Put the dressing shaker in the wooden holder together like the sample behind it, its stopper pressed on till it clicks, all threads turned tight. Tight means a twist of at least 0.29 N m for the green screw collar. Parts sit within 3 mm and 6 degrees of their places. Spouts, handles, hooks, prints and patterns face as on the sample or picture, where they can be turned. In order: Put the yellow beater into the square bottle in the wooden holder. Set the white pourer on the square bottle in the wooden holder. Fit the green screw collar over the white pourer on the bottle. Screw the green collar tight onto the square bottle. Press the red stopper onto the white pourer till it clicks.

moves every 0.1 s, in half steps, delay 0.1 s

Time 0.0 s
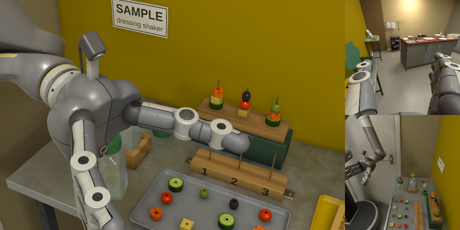C535 R501567319571513431430504429152t500408676i530590678m500590678r470590678e410474337

hold
Ri500503499r500503499
Ri500513494r500513494
Ri500520490r500520490
Ri500527483r500527483
Ri500521485r500521485
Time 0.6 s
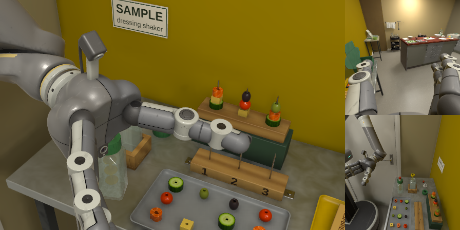C535 R501567319571513431430504429152t500408676i530606671m500590678r470606671e410474337

Ri500514489r500514489
Ri500507494r500507494
hold
hold
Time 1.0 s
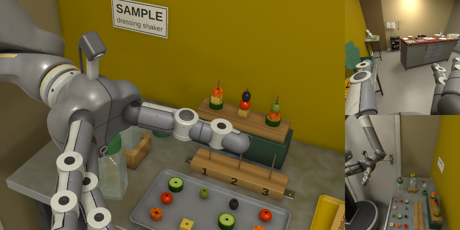C535 R501567319571513431430504429152t500407676i530624658m500590678r470624658e410474337

B505500500
B517500500
B532500500
B545500500
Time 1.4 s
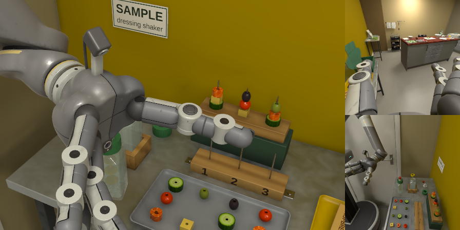C535 R503566322571513431430505429152t500407676i530625657m500590678r470625657e411474340

B552500500
B552500499
B547500499
B537500500
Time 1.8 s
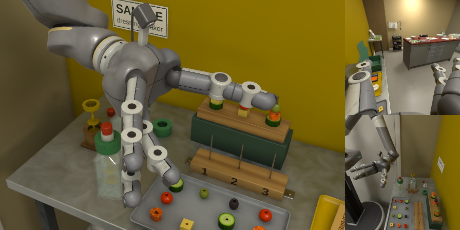C535 R515567343571513431430504429152t500407676i530625657m500590678r470625657e422474358

B522500500
hold
hold
hold
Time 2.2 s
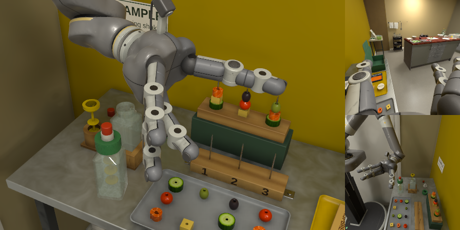C535 R519567350571513430430504429152t500407676i530625657m500590678r470625657e427474368

hold
hold
hold
hold
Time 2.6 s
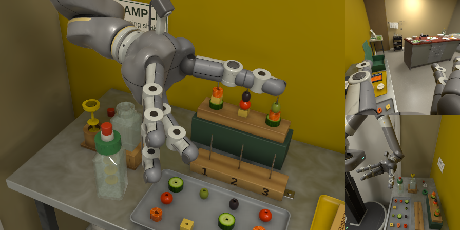C535 R518567350571513431430504429152t500407676i530625657m500590678r470625657e427474367

hold
hold
R492502511513504501500t500507500m500494500
R482506524527508501500t500512500m500488500
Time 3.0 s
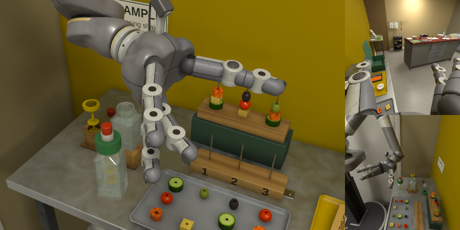C535 R518567350571514430429505429152t500408676i530625657m500590678r470625657e427474367

R473508541542512503500t500511500m500489500
R465512555557518503500t500509499m500490499
R458514562561526504500t500507499m500490499
R455516565562530505500t500507500m500489500
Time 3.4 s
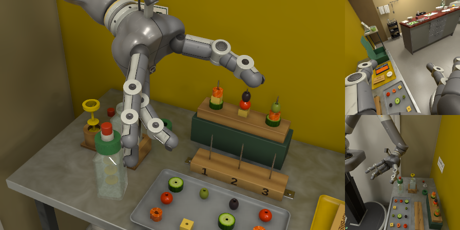C535 R511570360562539432422527444130t500421676i530625657m500575678r470625657e428467360

R456516567561532507500t500507500m500488500
R456516564557536508500t500507500m500488500
R456516564552538510500t500507500m500488500
R456518564548540511500t500508499m500488500
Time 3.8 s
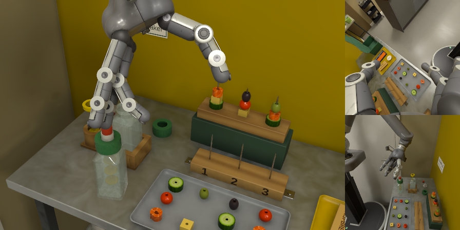C535 R501574375543569443411541482107t500429676i530625657m500560678r470625657e430462352

R456518564544540513500t500508499m500488500
R458518565541540513500t500509500m500488500
R456520564538542515500t500509500m500488500
R456522564535544515500t500510500m500490500
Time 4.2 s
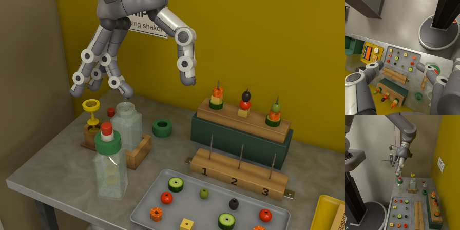C535 R490579390521588458408533523084t500438676i530625657m500546678r470625657e434460349

R456522564533546515500t500510500m500495500
R455522565530546518500t500510500m500496500
R456522564527544521500t500512500m500498500
R456522564524544521500t500512500
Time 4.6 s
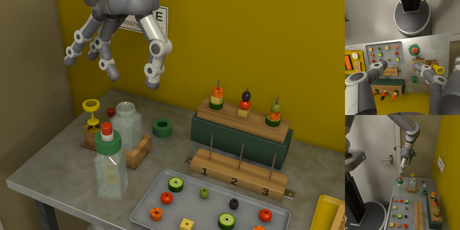C535 R480583405498597477420513559065t500450676i530625657m500538678r470625657e438462350

R456524564521546521500t500502500i500499501m500494499r500499501
R455524562520548523500t500510498i500495505m500481495r500495505
R458524560517548525500t500502500i500500501m500498500r500500501
R461526557514548525500t500504500i500501499m500507501r500501499
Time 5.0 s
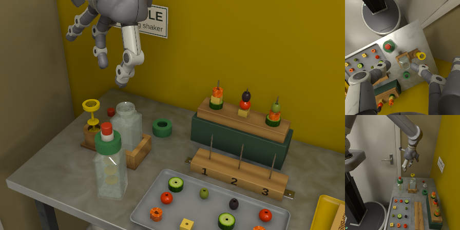C535 R470588420478597496446491584044t500459675i530623659m500527676r470623659e442465352

R462532555510550527500
R462536552506552528500i500502498r500502498
R466542545503550528500i500504497r500504497e520530525
R470546541500552528500
